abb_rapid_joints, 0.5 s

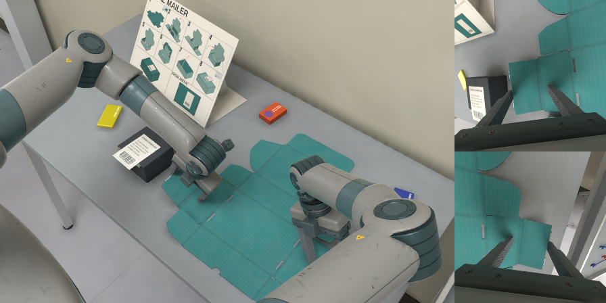R joints 87 16 -124 80 88 -82 66, 609 -212 38, -12 -44 -89, 2 -90 44, 93. L joints 83 25 -118 103 66 -87 87, 564 219 38, 12 43 -89, 5 -90 -43, 94. Torso joints 782. Base. Camera 70 -372 1038, 49 44 -75, 66 -75 -1
T_ROB_R: MoveAbsJ [87.0,16.3,-123.8,80.0,88.4,-82.0,65.6], vmax, fine, tool0;
T_ROB_R: g_MoveTo 92.7;
T_ROB_L: MoveAbsJ [83.1,24.9,-117.9,102.6,65.8,-86.7,86.6], vmax, fine, tool0;
T_ROB_L: g_MoveTo 94.0;
Set_torso [781.8];
Set_base [0.0,0.0,0.0];

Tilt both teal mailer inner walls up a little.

T_ROB_R: MoveAbsJ [86.4,12.3,-123.5,78.4,86.4,-90.1,68.2], vmax, fine, tool0;
T_ROB_R: g_MoveTo 103.3;
T_ROB_L: MoveAbsJ [84.3,19.5,-120.0,100.5,68.4,-93.6,87.8], vmax, fine, tool0;
T_ROB_L: g_MoveTo 103.4;
Set_torso [780.4];
Set_base [-0.1,0.0,0.0];
